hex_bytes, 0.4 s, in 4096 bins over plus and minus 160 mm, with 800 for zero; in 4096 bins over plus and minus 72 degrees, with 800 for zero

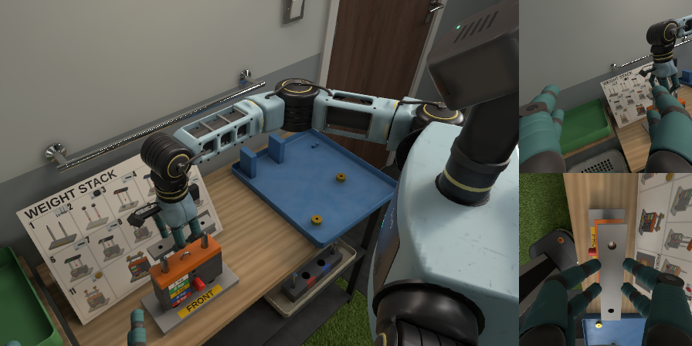R -147 644 520, 0 100 1, -65 -1 76, 25, tips 18 -13 130, 19 29 131, -19 29 131, -19 -13 130. L -195 455 207, -51 7 86, 83 32 47, 112, tips 19 66 131, 19 -66 131, -19 -66 131, -19 66 131. Base. Camera 871, 2 66 75, 100 -3 0

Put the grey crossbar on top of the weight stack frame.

8067FD881800800800E89800800800800800800800800800800800800800800800800800800000800800800800800800800800800800800800800800800
